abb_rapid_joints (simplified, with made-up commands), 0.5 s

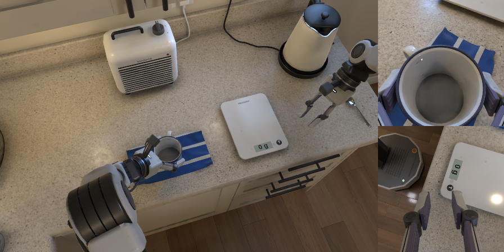R joints 131 13 81 24 -69 49, 587 -233 176, -20 54 -82, 94 34 0, 30. L joints 116 11 93 90 -48 -153, 653 163 55, 39 -74 -55, -88 -47 0, 92. Torso joints 716. Camera 262 216 992, 43 -12 -89, -28 -96 0
T_ROB_R: MoveAbsJ [131.1,13.0,81.1,23.7,-68.7,49.0], v10, fine, tool0;
T_ROB_R: g_MoveTo 29.5;
T_ROB_L: MoveAbsJ [116.4,11.1,93.4,90.0,-47.9,-152.8], v10, fine, tool0;
T_ROB_L: g_MoveTo 91.7;
Set_torso [716.3];

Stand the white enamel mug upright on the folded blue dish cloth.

T_ROB_R: MoveAbsJ [131.1,13.0,81.1,23.8,-68.7,49.0], v10, fine, tool0;
T_ROB_L: MoveAbsJ [118.2,12.6,96.1,91.1,-47.0,-154.6], v30, fine, tool0;
T_ROB_L: g_MoveTo 95.7;
